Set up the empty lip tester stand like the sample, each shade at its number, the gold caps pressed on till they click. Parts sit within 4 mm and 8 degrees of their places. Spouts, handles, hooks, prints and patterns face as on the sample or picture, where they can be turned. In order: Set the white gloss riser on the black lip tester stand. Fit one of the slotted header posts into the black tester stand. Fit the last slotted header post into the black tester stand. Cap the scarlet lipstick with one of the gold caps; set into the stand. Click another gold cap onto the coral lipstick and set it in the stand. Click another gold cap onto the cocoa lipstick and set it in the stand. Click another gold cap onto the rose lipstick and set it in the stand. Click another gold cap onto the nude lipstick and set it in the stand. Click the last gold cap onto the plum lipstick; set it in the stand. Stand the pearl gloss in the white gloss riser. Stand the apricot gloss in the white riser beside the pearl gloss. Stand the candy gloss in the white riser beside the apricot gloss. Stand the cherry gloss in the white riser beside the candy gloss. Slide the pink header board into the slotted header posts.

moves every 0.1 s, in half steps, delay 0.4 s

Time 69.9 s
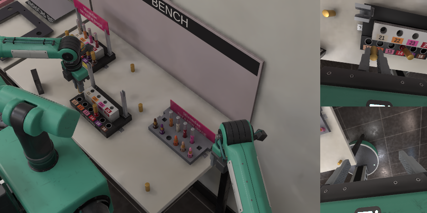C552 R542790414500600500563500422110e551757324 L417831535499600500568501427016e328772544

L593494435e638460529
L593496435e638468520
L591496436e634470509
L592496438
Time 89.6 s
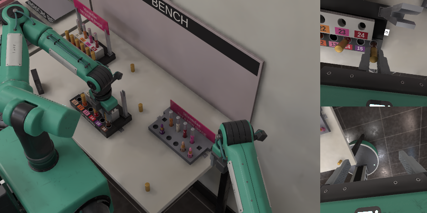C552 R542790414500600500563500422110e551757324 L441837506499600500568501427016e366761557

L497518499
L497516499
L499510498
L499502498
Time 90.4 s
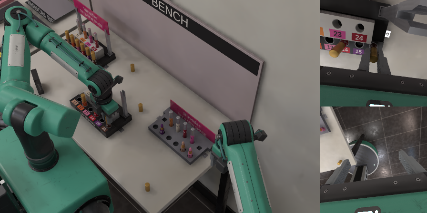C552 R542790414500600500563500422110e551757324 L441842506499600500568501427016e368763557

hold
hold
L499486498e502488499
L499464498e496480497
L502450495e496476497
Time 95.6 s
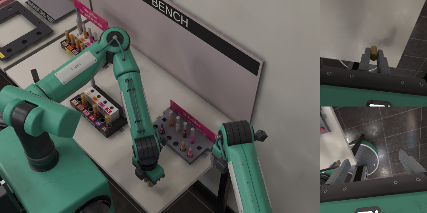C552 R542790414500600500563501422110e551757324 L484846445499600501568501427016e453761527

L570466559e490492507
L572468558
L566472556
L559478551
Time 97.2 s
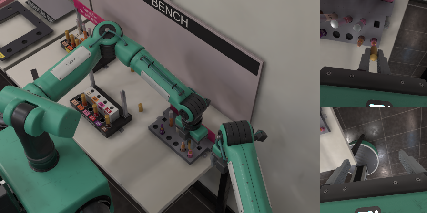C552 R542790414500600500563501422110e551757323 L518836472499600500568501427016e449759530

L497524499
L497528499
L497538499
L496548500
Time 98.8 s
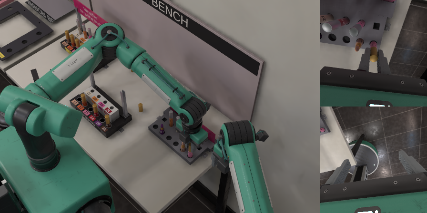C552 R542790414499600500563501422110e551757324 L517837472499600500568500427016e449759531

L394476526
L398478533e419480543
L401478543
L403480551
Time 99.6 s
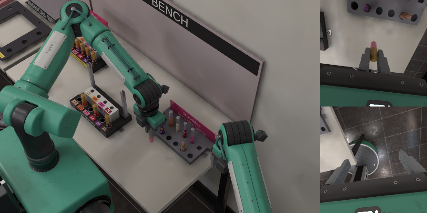C552 R542790414499600500563501422110e551757323 L478824482500600500568500427016e416750549

L415484572e369510512
L416484573
L418484573
L418484573
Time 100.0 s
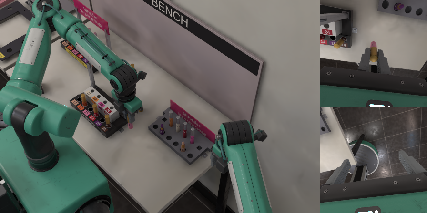C552 R542790414500600500563501422110e551757323 L459821496500600500568500427016e390751556

L415486572
L414492570
L419514561
L427540550
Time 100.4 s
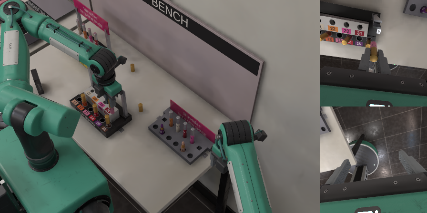C552 R542790414500600500563501422110e551757323 L442818511500600499568500427016e360757555

L447566533
L471580517
L488572508
L496552502
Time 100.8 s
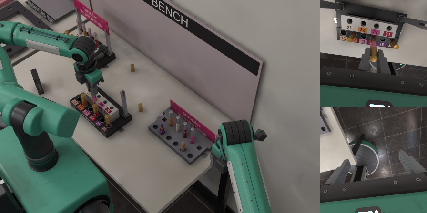C552 R541790414500600500563501422110e551757324 L425821524500600499568499427016e336768547

L499526498
hold
hold
hold
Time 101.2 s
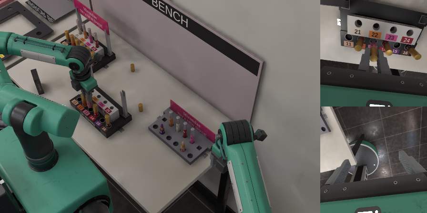C552 R542790414500600500563500422110e551757324 L421836526499600499568500427016e331772545

hold
hold
hold
L501498497
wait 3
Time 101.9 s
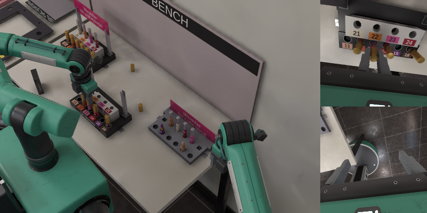C552 R542790414500600500563500422110e551757324 L421836526500600500568500427016e331772545

L499502498
L499508498
L499514498
L497516499
L497516499
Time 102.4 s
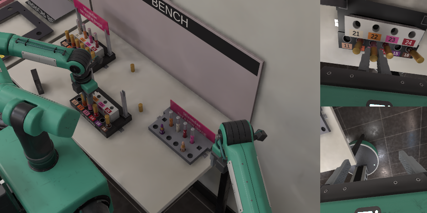C552 R542790414500600500563500422110e551757324 L422837526500600500568500427016e332772546

L499516498
L499510498
hold
hold
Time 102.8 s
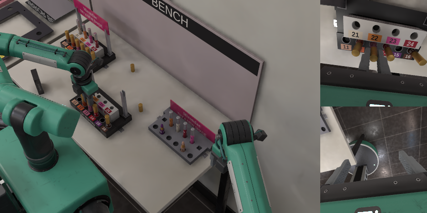C552 R542790414500600500563500422110e551757324 L422840526500600500568500427016e332773546

L499500498501500502511
hold
hold
hold
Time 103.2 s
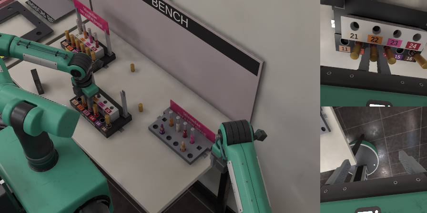C552 R542790414500600500563500422110e551757324 L422841526500600500568500427016e332773546

L499486498
L499466498e496488497
L501448502
L505440506
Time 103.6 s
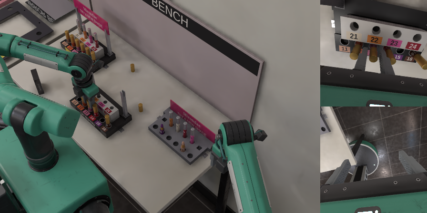C552 R542790414500600500563500422110e551757324 L422842526499600500568501427027e333773546

L518452527
L537472555
L552490577
L556502586e555480524
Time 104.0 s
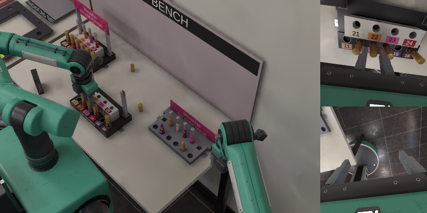C552 R542790414500600500563500422110e551757324 L422834526499600500568501427027e332771546

L557510588e556478523
L557512588501500497500
L557516588
L557518588
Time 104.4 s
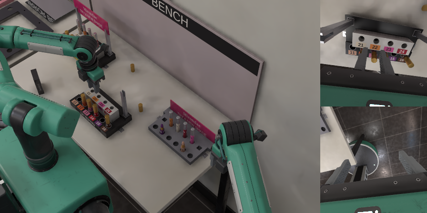C552 R542790414500600500563500422110e551757324 L431829539499600500568501427027e341767550

L557520588
L557522588e573494517
L556526584e574496514
L553532579e578504512
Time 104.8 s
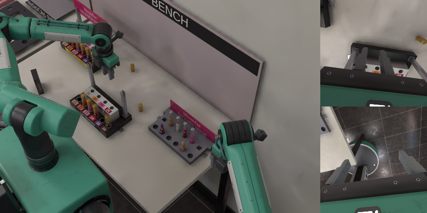C552 R542790414500600500563500422110e551757324 L443832558499600499568500427027e353765554

L542536562
L525538541
L513530521
L503514505
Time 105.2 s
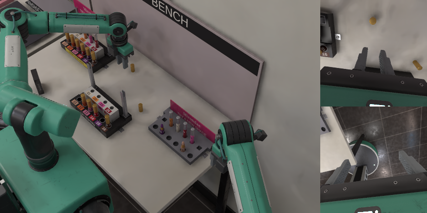C552 R542790414500600500563500422110e551757323 L455838577499600499568500427027e369765557

L500502500
hold
hold
L499518498
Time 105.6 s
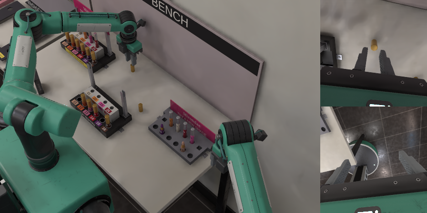C552 R542790414500600500563500422110e551757323 L461845585499600499568500427027e375767558

L501536497
L499540498
L499532498
L499518498
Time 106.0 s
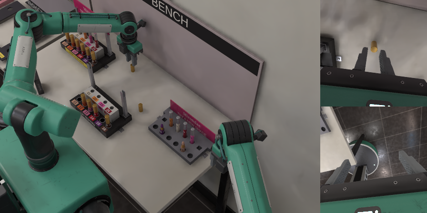C552 R542790414500600500563500422110e551757323 L461846585500600499568500427027e375768558

hold
hold
hold
L499498498500500500473
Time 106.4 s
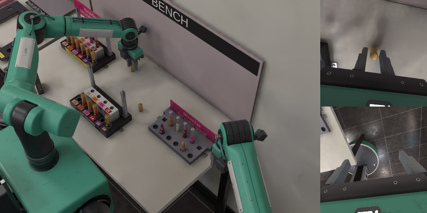C552 R542790414500600500563500422110e551757323 L461854585499600499568500427027e377771558

hold
hold
hold
L500488496
L503470487e504486500
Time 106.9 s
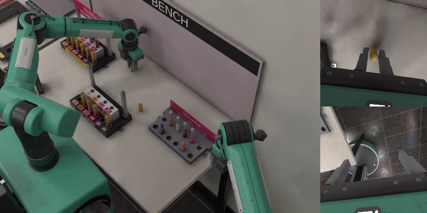C552 R542790414500600500563500422110e551757323 L461854585499600499568500427016e377771558

L514460466e506480499
L528462435e515480499
L537468412e520482499
L540470402e529482499
L538474398
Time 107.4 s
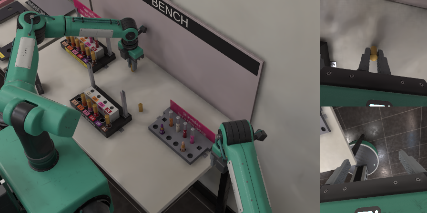C552 R542790414500600500563500422110e551757323 L462850583500600499568500427016e376768558

L536476397
L536476397
L536478397e549482495
L537478396
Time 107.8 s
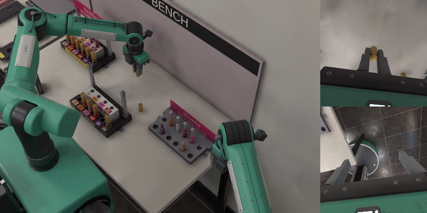C552 R542790414500600500563500422110e551757323 L470844564499600500568500427016e381764558

L537478396
L538478398
L538480398e569482486
L540480397
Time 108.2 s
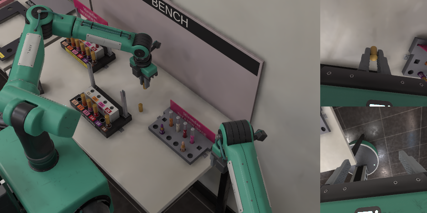C552 R542790414500600500563500422110e551757324 L478839543499600500568501427016e391761557

L543480398
L546482401
L548484404e586486466
L551486405e588488461
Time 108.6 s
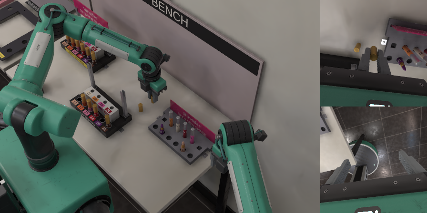C552 R542790414500600500563500422110e551757323 L486835521499600500568501427016e405757554

L555486405e589494455
L556492411e588496449
L554498421
L544508440
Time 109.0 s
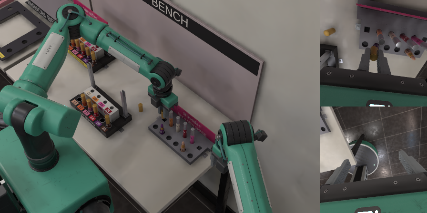C552 R542790414500600500563500422110e551757323 L497831500499600500568501427016e424755547

L525522465
L509524487
hold
hold
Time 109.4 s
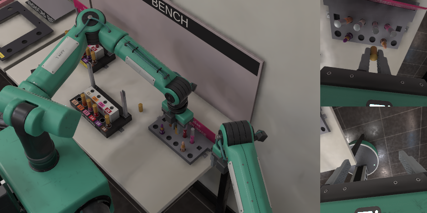C552 R542790414500600500563501422110e551757323 L509830482499600500568501427016e440755537

hold
hold
hold
hold
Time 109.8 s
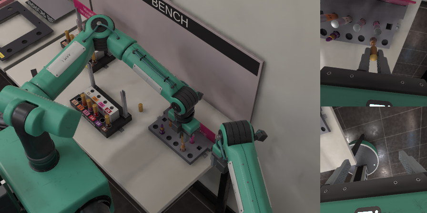C552 R542790414500600500563501422110e551757324 L511834479499600500568501427016e442757536

L496498502
hold
L496498502
hold
hold
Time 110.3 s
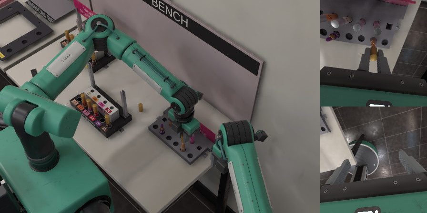C552 R542790414500600500563501422110e551757323 L511834479499600500568501427016e442757536

L497516499
L497532499
L498534501
L496528502
L496524500
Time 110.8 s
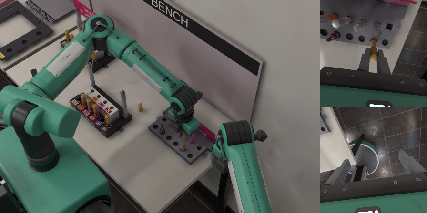C552 R542790414500600500563501422110e551757323 L511835479499600500568501427016e442757536

L497524499e505510497
L498522501
L496528500
L496538500
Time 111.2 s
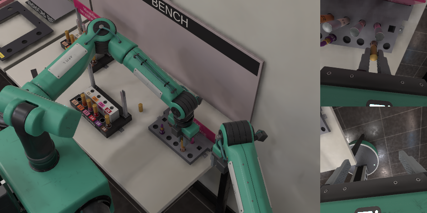C552 R542790414500600500563501422110e551757323 L511842479499600500568501427016e443762536

L496548500
hold
L496544500
hold
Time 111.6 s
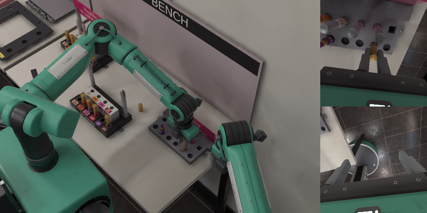C552 R541790413500600501563501422110e551757324 L511843479500600501568500427016e444762536

hold
L496510500
L494482501
L488456504e490472503
L478438509
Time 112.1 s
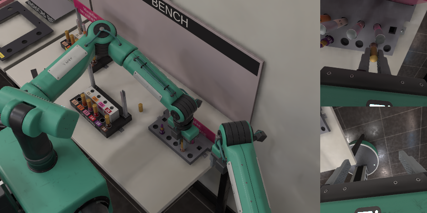C552 R541790414500600500563501422110e551757324 L511844479500600501568500427016e444763536

L449446523
L424462540
L407472551
L403474551e405482548
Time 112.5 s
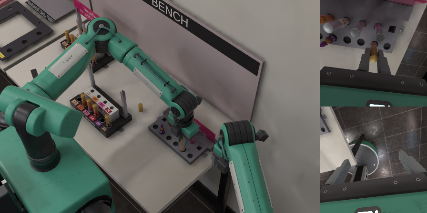C552 R542790414499600500563501422110e551757324 L510838480499600500568501427016e441758537

L401474548e403480540
L398474547
L398478547
L399478548
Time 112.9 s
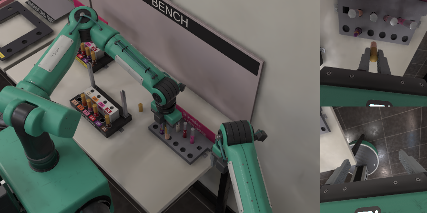C552 R542790414500600500563501422110e551757324 L492831490500600500568500427016e423754547

L398478551
L398478551e375506514
L397480549e372506504
L400480550
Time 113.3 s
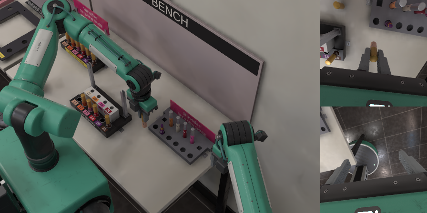C552 R542790414499600500563501422110e551757323 L471826499500600500568500427016e399752555

L402480554
L403478557
L404478559
L405478561
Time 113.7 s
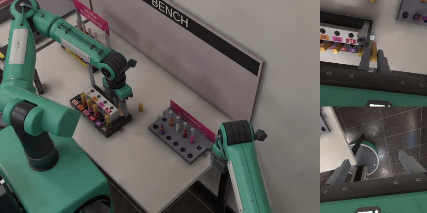C552 R542790414500600500563501422110e551757323 L449821510500600500568500427016e370754556

L407480565
L411488567
L420514567
L430542562
